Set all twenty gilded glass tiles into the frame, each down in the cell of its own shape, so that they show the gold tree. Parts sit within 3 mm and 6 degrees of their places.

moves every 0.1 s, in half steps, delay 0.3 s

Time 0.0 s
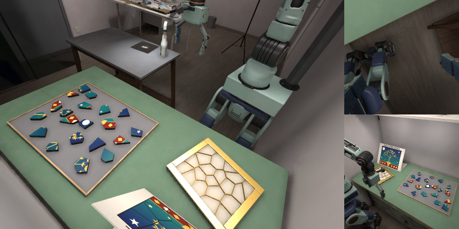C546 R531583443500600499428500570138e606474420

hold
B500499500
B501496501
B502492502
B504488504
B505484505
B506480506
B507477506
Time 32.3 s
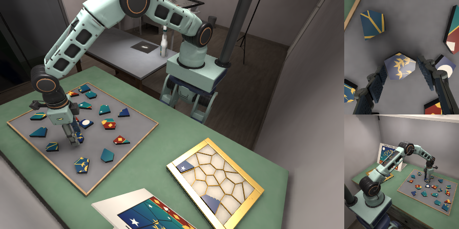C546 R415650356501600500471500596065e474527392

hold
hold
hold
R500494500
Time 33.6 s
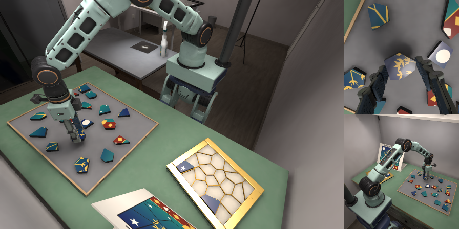C546 R422641353501600500477500597057e480519392

R602498462501526498500
R600500463501526498500
R600500463500526500500
R602500462500528500500
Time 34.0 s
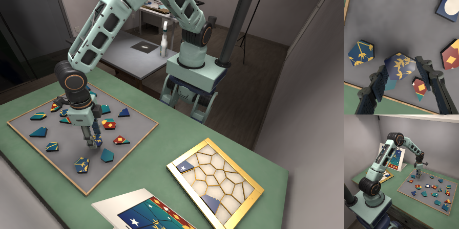C546 R443639346500600500496500600057e493511387

R600498463501526498500
R600500463501526498500
R600500463500526500500
R600500463498526499500
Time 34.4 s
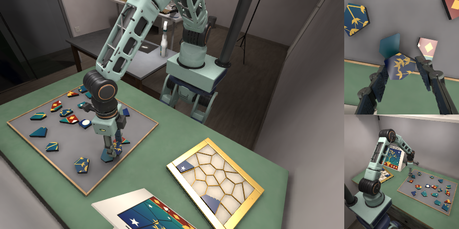C546 R465639338500600500517500599057e507507382

R600500463498526499500
R600500463500526500500
R602500462501526498500
R602500462501526498500
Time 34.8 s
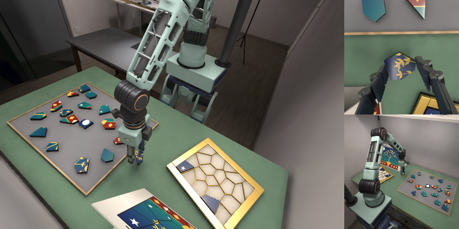C546 R487639330501600500536500593057e522505379

R600500462500526500500
R602500462500528500500
R602504462498526499500
R599510465498526499500
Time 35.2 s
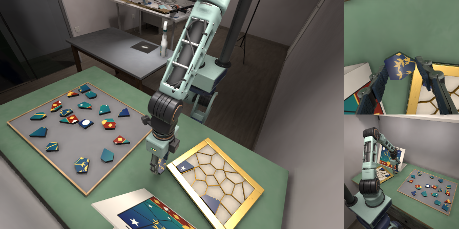C546 R508639322501600500554499584057e536506376

R596514466498526499500
R588516469500522500500
R563512476500516500500
R540508485498510499500
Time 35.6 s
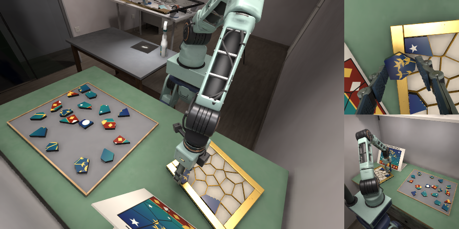C546 R530640314501600500570499571057e550510375

R521504492498506499500
hold
hold
hold
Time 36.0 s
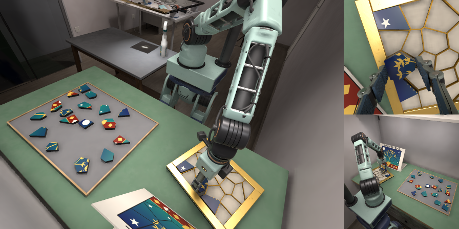C546 R545643309501600500579499562057e560515373

R500500500
R498504499
R496506498
R496508498
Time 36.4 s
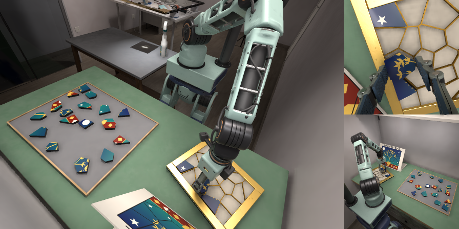C546 R546644309501600500580499561057e560515373

R498510499
R500510500
R500510500
R500510500
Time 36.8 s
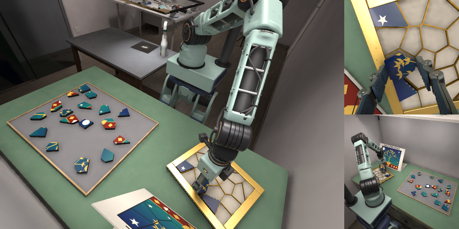C546 R545644309501600500579499561057e560516373

R500510500
R500508500
R500506500
R500504500
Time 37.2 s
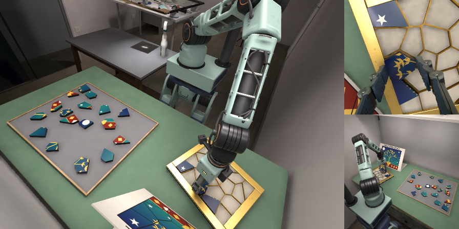C546 R545647309501600500579499561057e560517372

hold
hold
R500502500500500500514
R500502500501500498506
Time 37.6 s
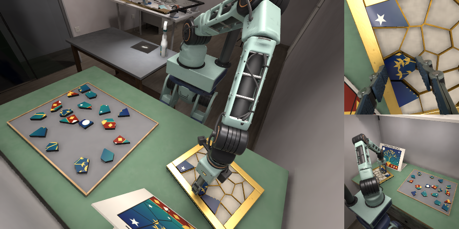C546 R545649309501600500580499561057e560518371

hold
R498500499500500500500
hold
R500494500
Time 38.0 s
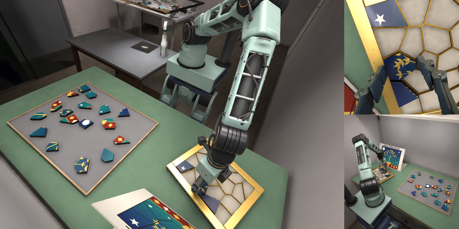C546 R545649309501600500580499561063e560518371

R495486502
R487476505500496500500
R469474515500490500493
R446476528500482500500
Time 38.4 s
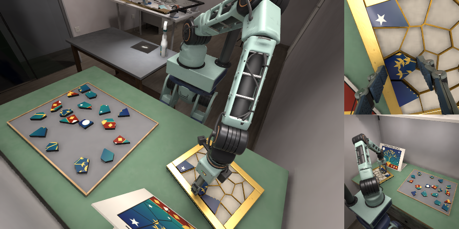C546 R545648309501600500580499561063e560518371

R423480540500474500500
R407488546502470501500
R399498549502468501500
R399500549501466498500
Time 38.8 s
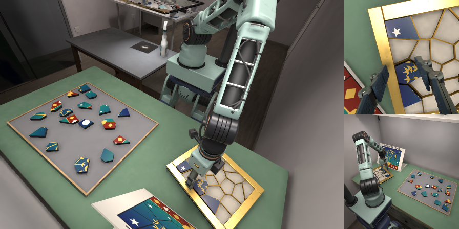C546 R536643313501600499573500568056e556512374

R398500551501466498500
R398500553502466501500
R398500551501466503500
R396500552500466500500
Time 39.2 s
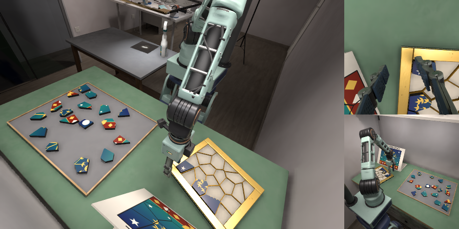C546 R515642323502600499554500584056e541506376

R398500551500466500500
R396500552500466500500
R398500551502466501500
R398500553502468501500
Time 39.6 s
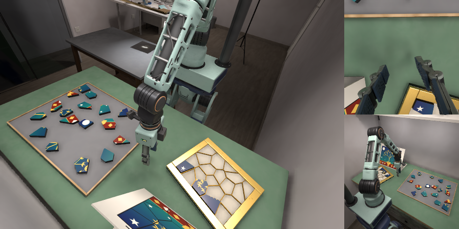C546 R492642335501600500531500595056e525503380

R400500552500468500500
R398500551500466500500
R396500552500466500500
R399500549500466500500
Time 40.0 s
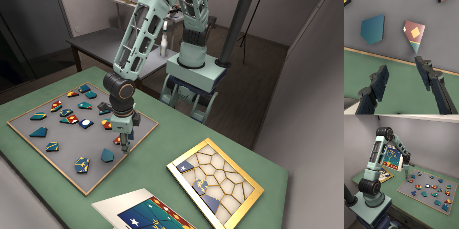C546 R471642346501600500506500600056e509503385

R398500553501466503500
R399500554499466502500
R400500552500468500500
R400500552500468500500
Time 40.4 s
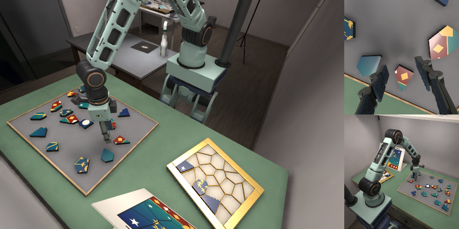C546 R448642356502600500480500598056e494505392

R401502550500468500500
R400506552500466500500
R398512551501466503500
R407514546499470502500
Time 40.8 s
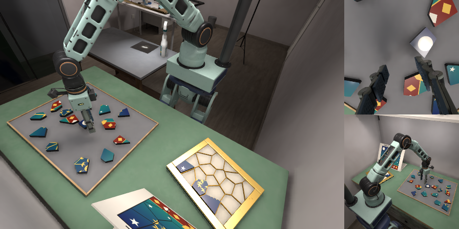C546 R426642367502600500456501590056e481510400

R422514537499474502500
R447510526499482502500
R469506515499490502500
R489502506
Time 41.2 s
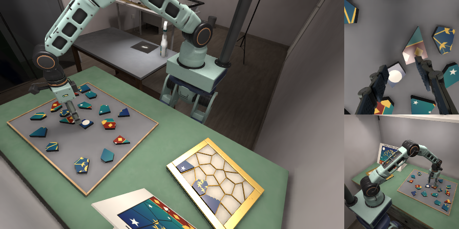C546 R408644377502600500438501578056e468519408

hold
R500500500
hold
R498502499
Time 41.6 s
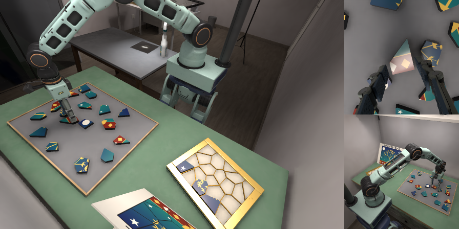C546 R400645381501600499431501572056e464524411

R498512495
R496518494
R495520496
R496514498
R500510500
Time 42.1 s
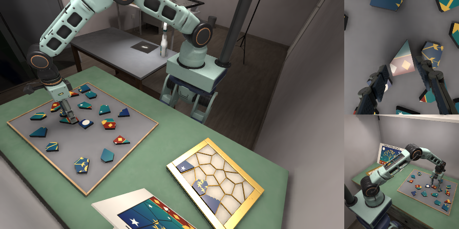C546 R399647380501600500431501572056e463525411

R500504500
R502502501
R502502501500500500487
R500500500
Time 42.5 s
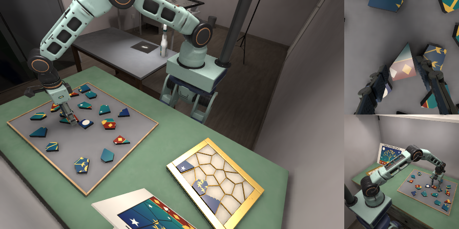C546 R399650380501600499431501572056e462528410

hold
hold
hold
R500494500
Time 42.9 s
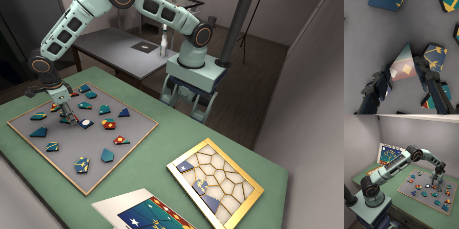C546 R399650380501600499431501572048e462528410

R500486500
R505474498
R512466497
R532462492
R558464489501502498500
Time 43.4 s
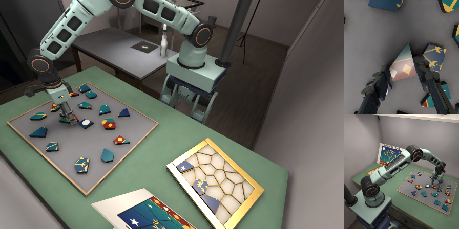C546 R399649380501600499431501572048e463527410

R582474482
R597488480501502498500
R604496479
R606498478500502500500
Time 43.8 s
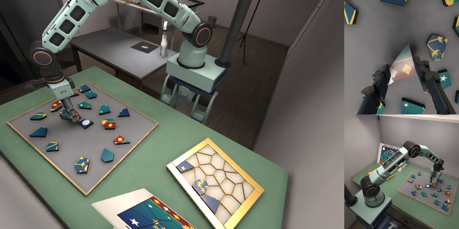C546 R406641378501600499431501573048e468518410

R606500478
R604500479501502498500
R606500478
R606500478499502497500
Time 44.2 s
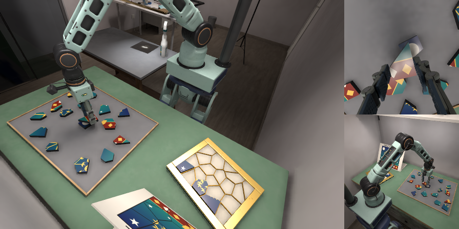C546 R425640374500600500432501574048e479506407

R604500479
R606500478501502498500
R606498478501502498500
R606500478501502498500
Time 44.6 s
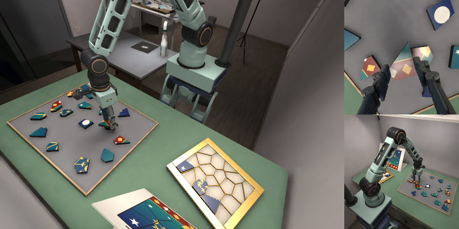C546 R451640369500600500434501575048e490499404

R604500479500502500500
R606500478500502500500
R606498479499502497500
R606500478499502497500
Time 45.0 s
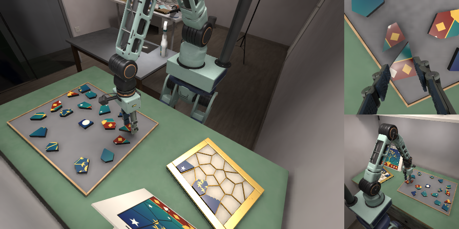C546 R474639365501600500435501576048e502494400

R606500478501502498500
R606500478501502498500
R606500478500502500500
R608500478500502500500
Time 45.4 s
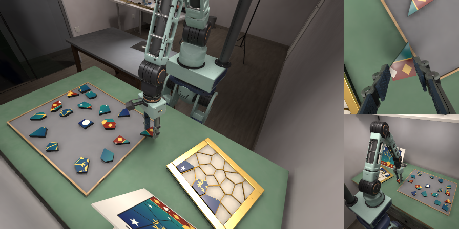C546 R497639360501600499436501577048e516491396

R606500478
R606500478499502497500
R608504478
R603510480500502500500
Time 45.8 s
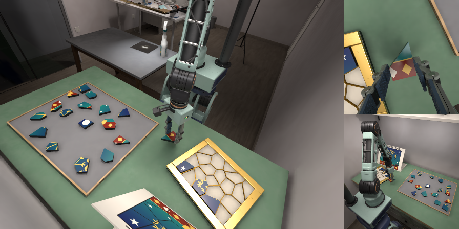C546 R521640356500600500437500578048e530491393

R599514479
R592516480499502497500
R567512486499502497500
R543508491
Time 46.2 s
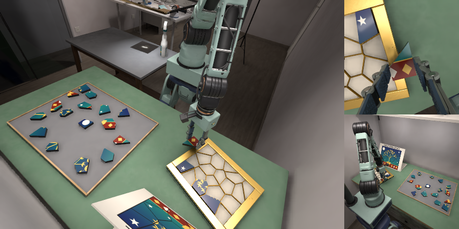C546 R543641351500600500439500579048e544492391

R521504496
hold
hold
R500500500
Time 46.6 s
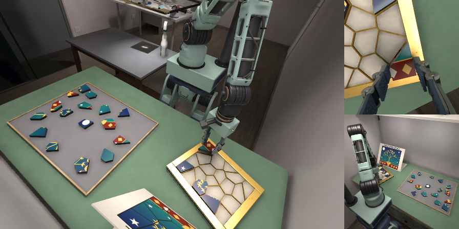C546 R559644348501600500440500580048e554496389

hold
R500500500
R497502503
R496504505
R499508502
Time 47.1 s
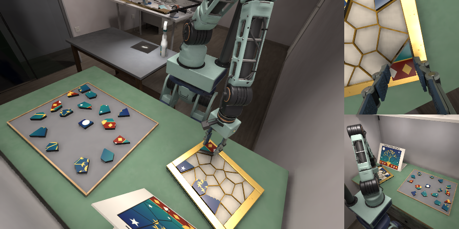C546 R560644348501600500440501580048e554496388

R502510501
R500512500
R500510500
R500510500
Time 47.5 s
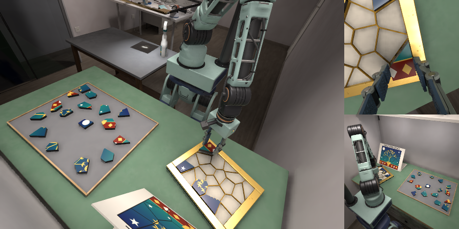C546 R559645348501600500440501580048e554496388

R500508500
hold
R500502500
hold
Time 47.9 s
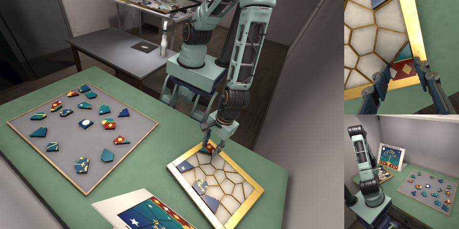C546 R559647349501600500440500580048e554498386

hold
R500500500500500500515
R500500500500500500505
hold
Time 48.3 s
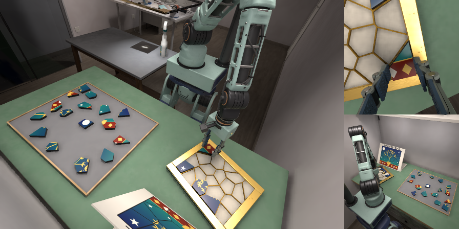C546 R559648349501600500440500580048e554498386

hold
R500498500
R500492500
R497486503
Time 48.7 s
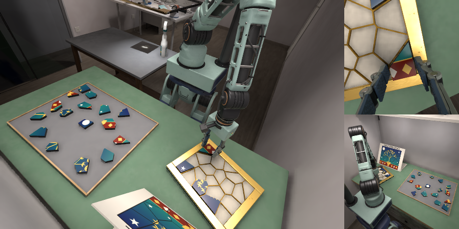C546 R559648348501600500440501580053e554498386

R487478505500498500500
R468476512500492500507
R443476525500486500500
R422482533500482500500
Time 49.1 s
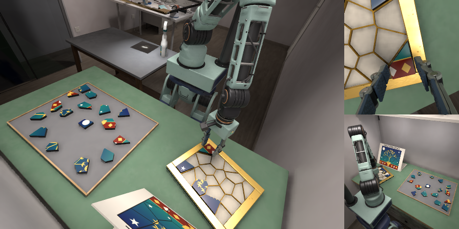C546 R559646349501600500439501580053e554497387

R404490538500478500500
R395498543500476500500
R395500545500476500500
R398500542502476501500
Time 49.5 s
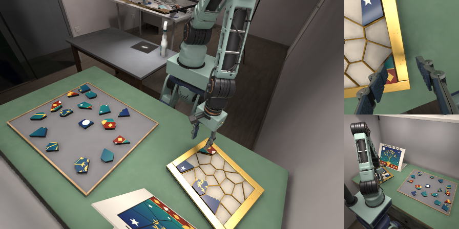C546 R546641354501600500431501572060e546492391

R398500542502478501500
R395500543501476503500
R393500544499476502500
R397500544500476500500
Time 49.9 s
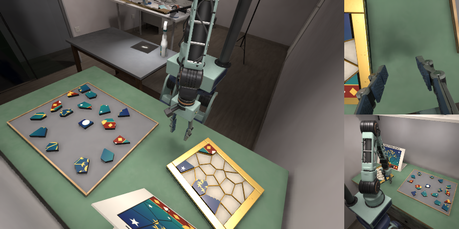C546 R526641362502600499420502560060e529489395

R395500545502476501500
R395500543501476503500
R397500544501478503500
R397500544502478501500
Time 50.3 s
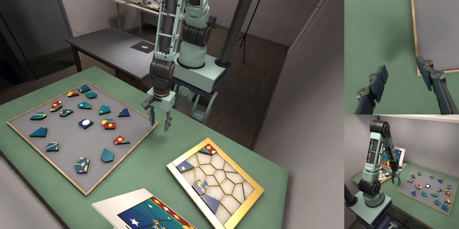C546 R500641373502600499409502542060e512489401

R395500545502476501500
R395500543499476502500
R397500544499476502500
R395502543499476502500
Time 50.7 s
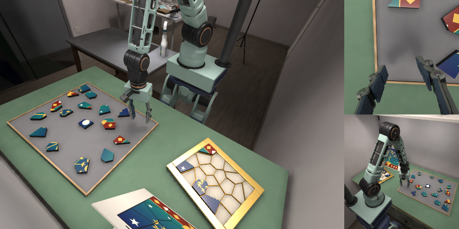C546 R480641381502600500404502528060e498490410

R398508542502476501500
R400512543502476501500
R405514541499478502500
R421514535499482502500
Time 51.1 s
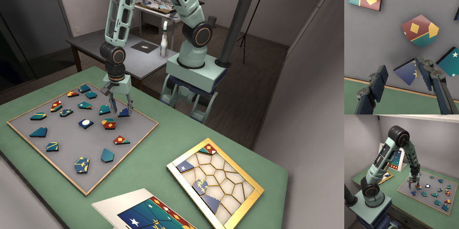C546 R455641391502600499400502508060e485494421

R444510523501488503500
R468506512501494503500
hold
R497500501500500500500
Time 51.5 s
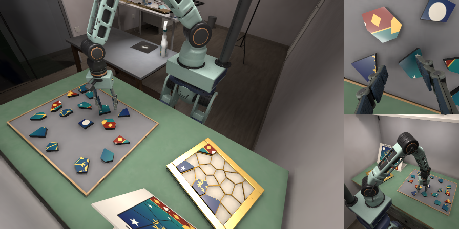C546 R436644399502600499400502492060e474501430

hold
hold
R499510497
R496518494
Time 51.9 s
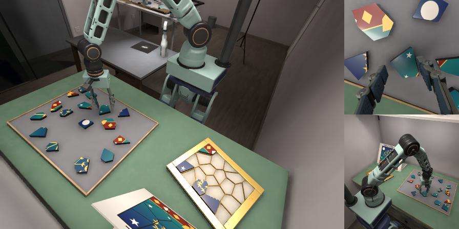C546 R433645400501600500400501490060e472503431

R495518496
R499514497
R500510500
R500506500
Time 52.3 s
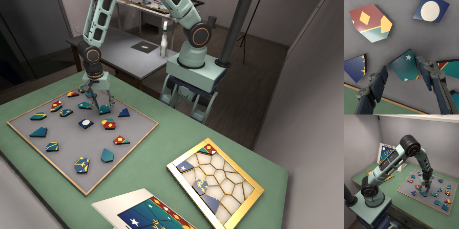C546 R433647399501600500400501490060e471504430

R498502499
R500500500500500500487
R500500500
hold
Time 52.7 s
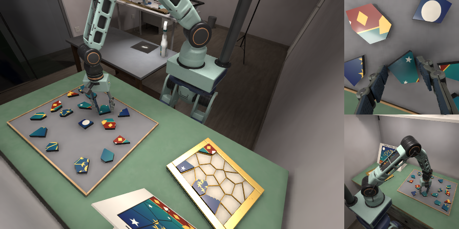C546 R433649399501600500400501491060e470506429

hold
hold
R500494500
R500484500
R505472498499502502500
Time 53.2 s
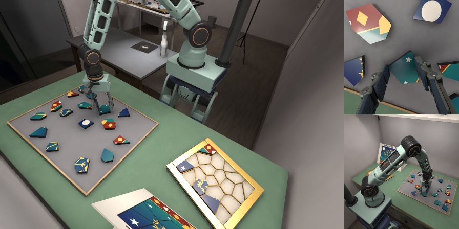C546 R433649399501600500400501491052e470506429

R515464491500506500500
R536462479500516500500
R558466469500526500500
R580478459500536500500
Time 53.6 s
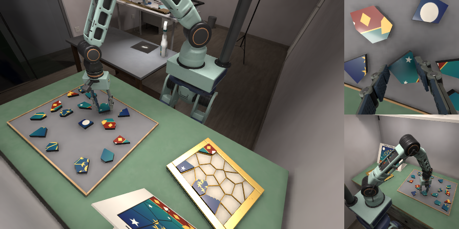C546 R433645399501600499400501492052e472504430

R592488451501544498500
R597498449501544498500
R601500446501546498500
R598500447500546500500
